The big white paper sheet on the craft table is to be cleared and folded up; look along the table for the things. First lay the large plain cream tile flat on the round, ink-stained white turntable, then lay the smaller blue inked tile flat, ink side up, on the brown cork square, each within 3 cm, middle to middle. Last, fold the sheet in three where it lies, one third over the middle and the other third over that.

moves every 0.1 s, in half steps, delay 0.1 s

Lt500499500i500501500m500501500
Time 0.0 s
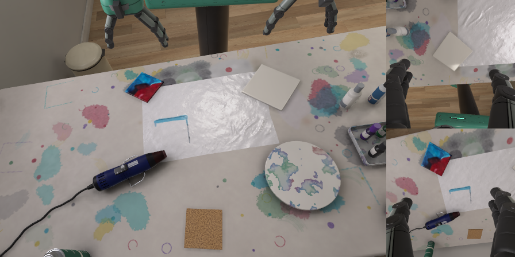C561 R453608378500600500600500499126t500425646i512574647m488574647e447512435 L556606376500600500400500501126t500575645i512426647m488426647e557509432

L499510504498504500500t500497501i500502501m500502501
L501524510494510501500t500493503i500505502m500505502
L502544516488518502500t500499500i500501500m500501500
L501560520483524504500t500501499
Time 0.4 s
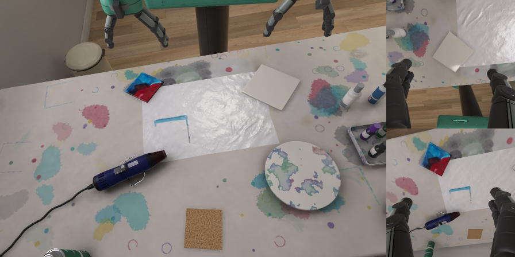C561 R453608378500600500600500499126t500425646i512574647m488574647e447512435 L556610377499600497400500506125t500571647i512429648m488429648e558509433

L501574526481528506500t500503498
L502578529479530505500
L503578527479530505500
L502578529479530505500
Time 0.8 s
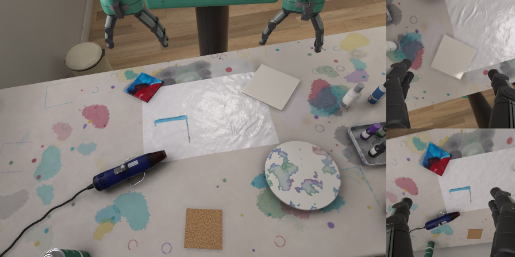C561 R453608378500600500600500499126t500425646i512574647m488574647e447512435 L556625382494599485403499526126t500573645i512428647m488428647e563513439

L502578529479532505500
L502580531479532505500
L501584524479530503500
L497592520479528503500
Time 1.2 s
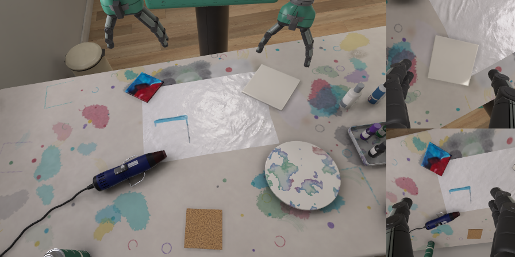C561 R453608378500600500600500499126t500425646i512574647m488574647e447512435 L556641387486595473412500547126t500573645i512428647m488428647e573521441

L495594509483524504500
L490586497487516504500
L491572493494508503500
L491554489
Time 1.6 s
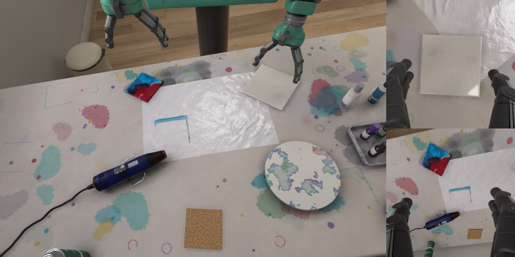C561 R453608378500600500600500499126t500425646i512574647m488574647e447512435 L554660388479592466420504560126t500573645i512428647m488428647e582536434

L495532489498502500500
L497516494
hold
hold
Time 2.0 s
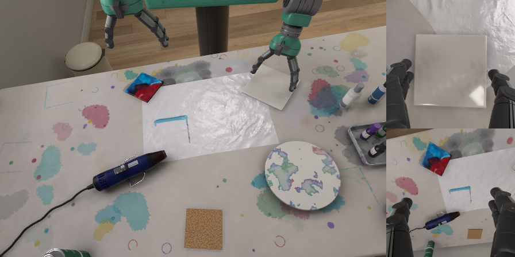C561 R453608378500600500600500499126t500425646i512574647m488574647e447512435 L553666386478591465421504561126t500573645i512428647m488428647e582543428

L500502500
L499508494500498500500
L495516489
L495522491
L497522496
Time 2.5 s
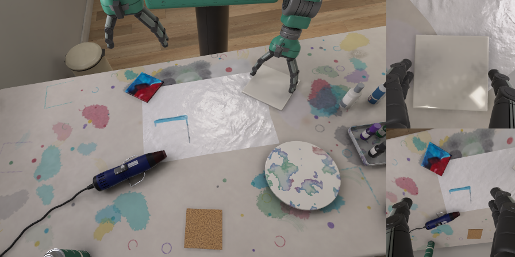C561 R453608378500600500600500499126t500425646i512574647m488574647e447512435 L553668385479591465420504560126t500573645i512428647m488428647e581545426

L500520498
L500518500
L500512500
Lt500499501
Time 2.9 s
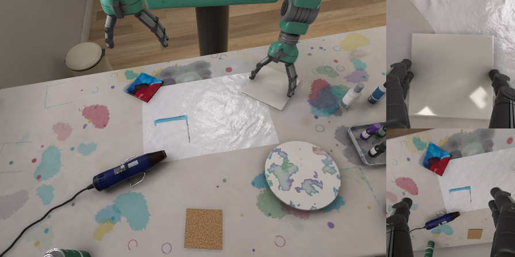C561 R453608378500600500600500499126t500425646i512574647m488574647e447512435 L553671385478591465420504560126t500574645i512428647m488428647e582548424

L500508502500500498500
hold
Lt500495501i500502500m500503500
Lt500490501i500508500m500508500
Lt500487500i500511499m500512500
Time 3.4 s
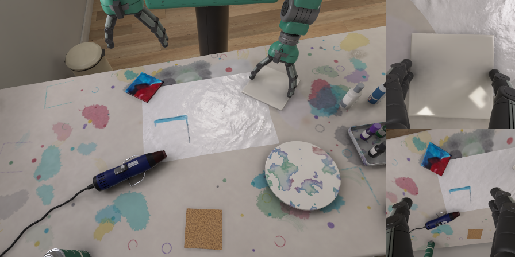C561 R453608378500600500600500499126t500425646i512574647m488574647e447512435 L553671385478591465420504560126t500574645i512429647m488428646e582548424

Lt500486501i500511500m500514501
Lt500487501i500511499m500502501
L500506500t500499502i500512500
Lt500493504i500503501m500511504
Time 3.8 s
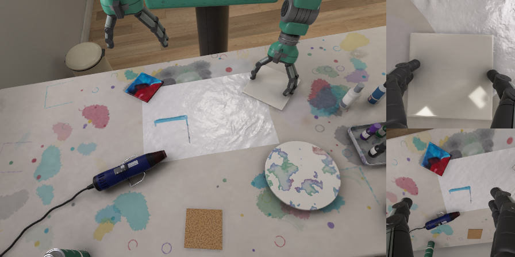C561 R453608378500600500600500499126t500425646i512574647m488574647e447512435 L553671385478591465420503560116t500569643i512444646m488428644e582548424

Lt500478505i500511501m500524504
Lt500462503i500520500m500534503
Lt500458502i500523499m500537503
Lt500459501
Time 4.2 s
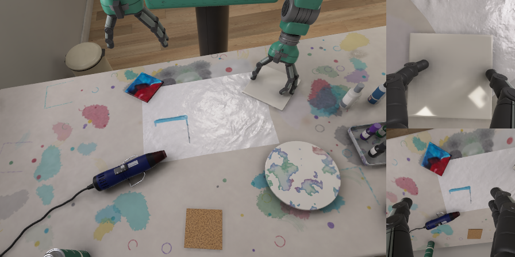C561 R453608378500600500600500499126t500425646i512574647m488574647e447512435 L553671385478591466420503560107t500568645i512460647m488428645e582548424

hold
Li500502500
hold
hold
L500496500
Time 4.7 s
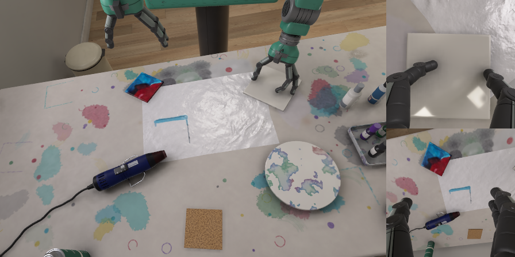C561 R453608378500600500600500499126t500425646i512574647m488574647e447512435 L553671385477591466420502560100t500565646i512471646m488425644e583548424

L500486500
L498470502
L498454502
L501430496
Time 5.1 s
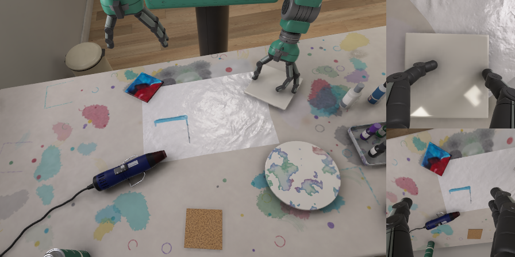C561 R453608378500600500600500499126t500425646i512574647m488574647e447512435 L553667385479591465420504560099t500563646i512471647m488423643e581543427

L502416486
L503422460
L505440432
L507462406
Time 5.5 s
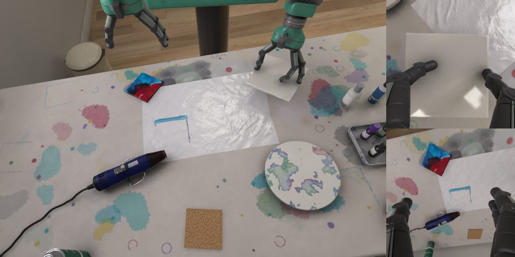C561 R453608378500600500600500499126t500425646i512574647m488574647e447512435 L553654382479591465420504560098t500563646i512471647m488423643e581535433

L508484392e509518445
L507496386
L509500386
L507496384
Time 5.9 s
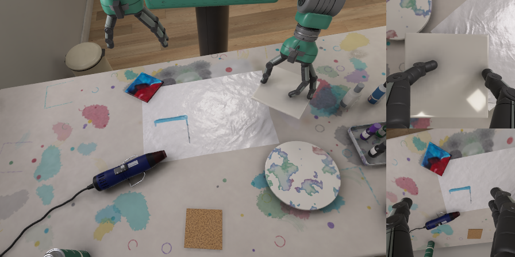C561 R453608378500600500600500499126t500425646i512574647m488574647e447512435 L554650361479592466420504560098t500563646i512471647m488423643e582537423

L507500386
L507500388
L509502390
L509506390
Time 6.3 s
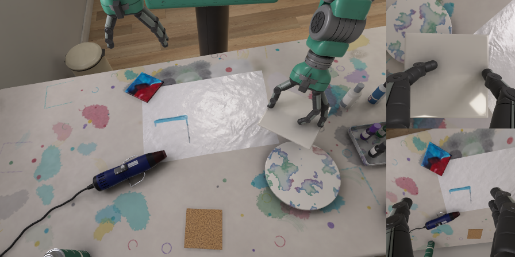C561 R453608378500600500600500499126t500425646i512574647m488574647e447512435 L556649335478592466420503560098t500562646i512471647m488423643e579547406

L509516390e454552423
L508524392e452560419
L507536400e464568425
R500500500 L504542428e475566442
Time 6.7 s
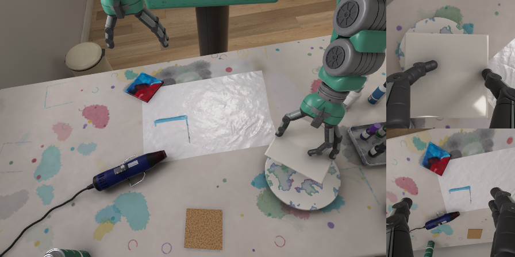C561 R453608378500600500600500499126t500425646i512574647m488574647e447512435 L558653313478592466420503560098t500562646i512471647m488423643e570560390

L502544454e487554462
L501538480
L503532492
L502520500
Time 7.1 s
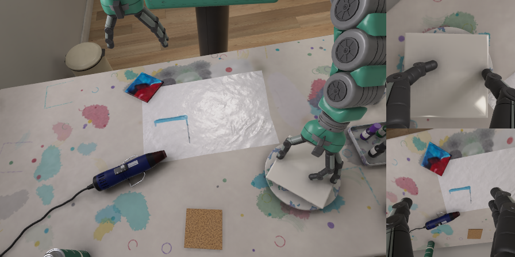C561 R453608378500600500600500499126t500425646i512574647m488574647e447512435 L558661304479591466420504560098t500562646i512471647m488423643e568569384

L500514500
hold
L500502498
L500500500t500475503i500491503m500533507
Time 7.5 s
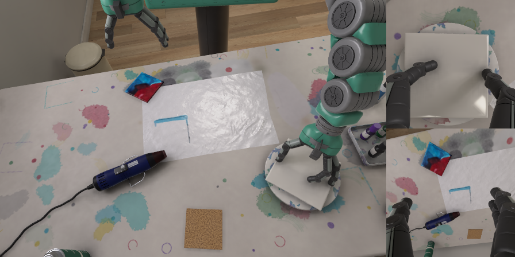C561 R453608378500600500600500499126t500425646i512574647m488574647e447512435 L558664304479591465420504560098t500562646i512471647m488423643e568570384

Lt500495503i500474503m500518507
Lt500508501i500460500m500505505
Lt500513499i500464497m500503504
Lt500513497
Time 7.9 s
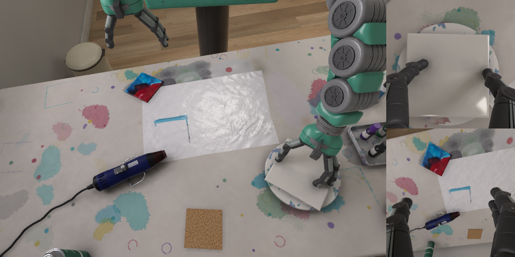C561 R453608378500600500600500499126t500425646i512574647m488574647e447512435 L558664304478591465420504560114t500566648i512440650m488429647e568570384

Lt500510496i500492498
Lt500506496
Lt500501500
Lt500498501
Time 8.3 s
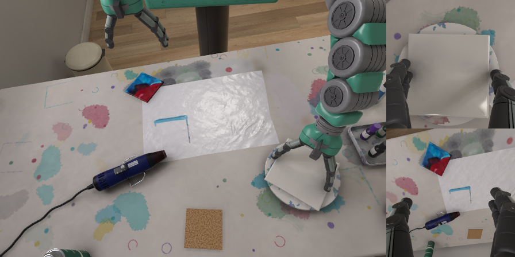C561 R453608378500600500600500499126t500425646i512574647m488574647e447512435 L558664304479591465420504560126t500578644i512426647m488426647e568570384

hold
hold
R496506503500508498500t500505500i500495500m500495500 L504480503
R493512507503516494500t500510500i500490500m500490500 L505458509502498502500t500497501i500503500m500503500
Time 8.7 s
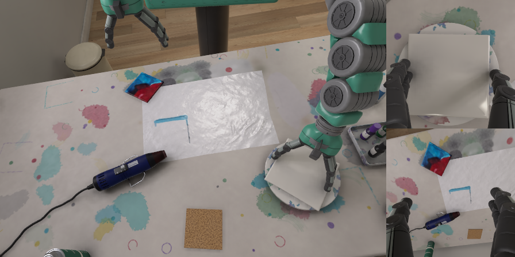C561 R453608378500600500600500499126t500425646i512574647m488574647e447512435 L558664304479591465420504560126t500576645i512426647m488426647e568570384

R489520511505524491500t500511500i500489500m500489500 L503448527505492509500t500491501i500509500m500508500
R484526512506530487500t500510499i500489499m500489499 L500454542508484517500t500488500i500511499m500511499
R482530514504534484500t500508500i500489500m500489500 L499472554511480522500t500490499i500510499m500510499
R482530516506536485500t500506500i500496500m500496500 L497486554513476524500t500492499i500511499m500510499
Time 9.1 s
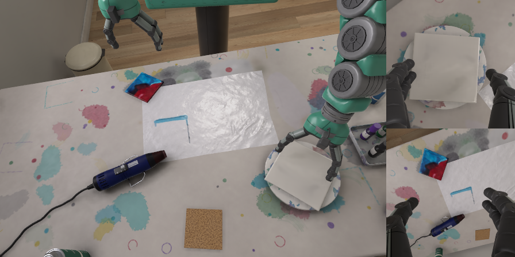C561 R451612380506600502598494483107t500437646i512561647m488561647e442514435 L559655309476591466417498555115t500567646i512435647m488435647e572562389

R481532518506536487500t500505500i500496500m500496500 L495496554515476526500t500493500i500505500m500504500
R483532518506536487500t500498500i500497500m500497500 L495500556515476526500t500494500i500506500m500505500
R483530518506536485500t500509501i500487500m500487500 L495494552515476526500t500497500i500502500m500501500
R482528514506536485500t500501500i500499500m500499500 L495496554515476526500t500497502i500509501m500509501
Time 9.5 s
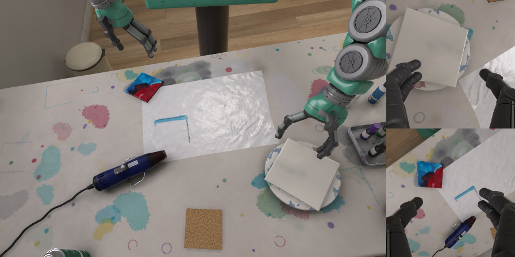C561 R447619384519598503588485455094t500442646i512553647m488553647e429519436 L557653322464588469410477537095t500557646i512445646m488444647e582556397

R482530514506536487500t500507500i500496500m500496500 L497500554515476526500t500502500i500502500m500502500
R481532518506534487500t500499499i500505500m500505500 L497498554513476526500t500498500i500501500
R481532520506534485500 L495496556513476526500t500488499i500508500m500508500
R482530516506536485500 L495496554513476524500t500499499i500499500m500500499
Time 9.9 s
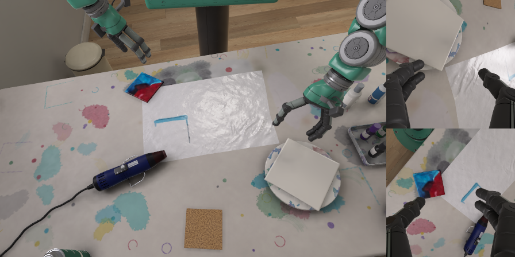C561 R444625386528596502574479436085t500448646i512550647m488550647e422522437 L556653331455584470411460520092t500557646i512448647m488447647e589556403

R482528514506536487500 L495498556515476526500t500501499m500499500
R484530516506536487500 L497496554515476526500m500496500
R483530518506536487500 L495496556515478526500
R481530518506536487500 L495498556513478526500
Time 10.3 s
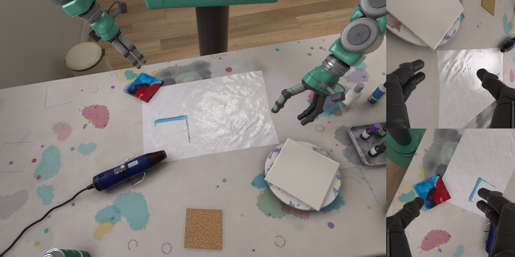C561 R441631389538593497553476419090t500446646i512553647m488553647e412527441 L555651343446578468418443500088t500554645i512448647m488448647e599555412

R481530518506536487500 L497498554513476526500
R483532518506536485500 L495498554513476524500
R484530516504536484500 L495496552513478524500
R484530516506534487500 L495496550513480522500
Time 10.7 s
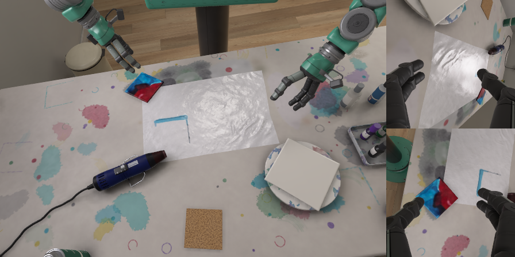C561 R437637393546588490528475407090t500446646i512553647m488553647e402532446 L554651354439571464431430481089t500554645i512448647m488447647e610558423

R481530518506536487500 L497498538510484517500
R483530518506536487500 L496500528506488513500
R483530518506536487500 L500500514
R482530516506536487500
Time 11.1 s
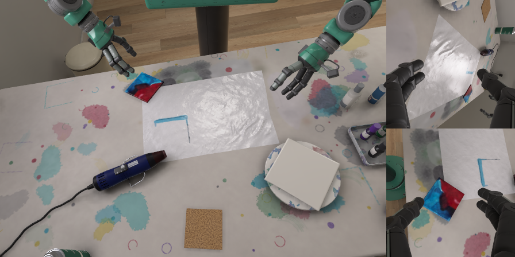C561 R434643396551584481500478402090t500446646i512553647m488553647e393538452 L553650362435565461443424469089t500554645i512448647m488447647e617561431

R484532516506536485500 L500500500502502500500
R488534515506534487500
R490540513506536487500
R495546509506536487500
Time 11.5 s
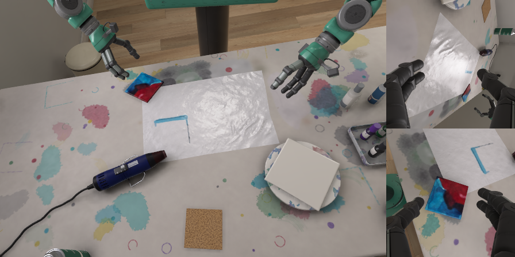C561 R431650399553580471474483405090t500446646i512553647m488553647e385546459 L553650363434564461444424468089t500554645i512448647m488447647e617561431

R504556503506532487500
R513562496506528489500
R520554489503518494500
R520540485500508498500
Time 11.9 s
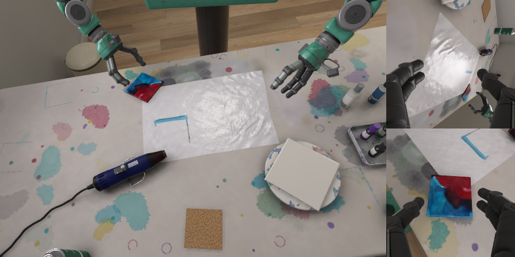C561 R432661400553576462451491413090t500446646i512553647m488553647e379558462 L553650363434564461444424468089t500554645i512448647m488447647e617561431

R515522490500502500500
hold
hold
R500500500
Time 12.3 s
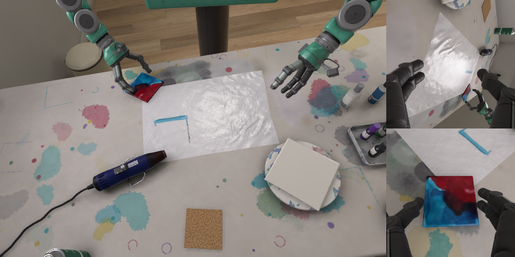C561 R434666397552575460448492415090t500446646i512553647m488553647e379564459 L553650363434564461444424468089t500554645i512448647m488447647e617561431

R502502500
R507506493
R512510487
R510516489500498500500
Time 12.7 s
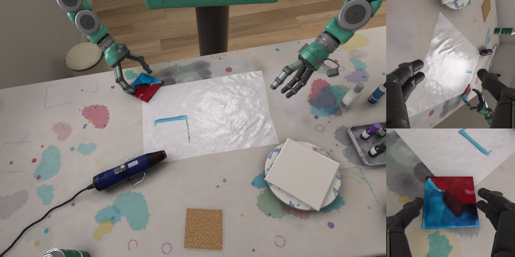C561 R435667396552576460448491415090t500446646i512553647m488553647e379564458 L553650363434564461444424468089t500554645i512448647m488447647e617561431

R505518495
R503518496
R500516498
R498512500
